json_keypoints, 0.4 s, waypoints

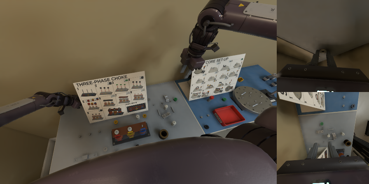R 455 -355 313, 0 0 -100, -100 0 0, 33. L 598 290 15, 31 -39 -87, 78 63 0, 23. Base. Camera 126 -17 713, 55 -14 -82, -24 -97 0
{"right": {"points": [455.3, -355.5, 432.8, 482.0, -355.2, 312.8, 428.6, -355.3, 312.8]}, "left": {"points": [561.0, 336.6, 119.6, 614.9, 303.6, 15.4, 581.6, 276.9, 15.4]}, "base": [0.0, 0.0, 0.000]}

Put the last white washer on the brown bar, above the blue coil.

{"right": {"points": [455.4, -355.5, 432.8, 482.1, -355.2, 312.8, 428.7, -355.3, 312.8]}, "left": {"points": [561.9, 337.4, 258.8, 613.4, 302.4, 154.6, 584.9, 279.5, 154.6]}, "base": [-0.1, -0.1, 0.000]}
